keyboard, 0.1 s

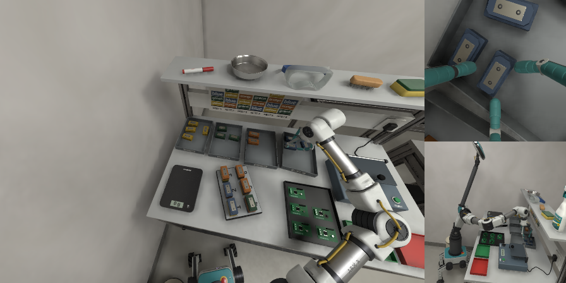R 470 691 456, 6 97 25, -24 26 -94, 55, tips 0 -34 199, 30 17 200, -29 17 199. Base. Camera 736, 0 82 57, 100 1 0

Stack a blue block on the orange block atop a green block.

> f6
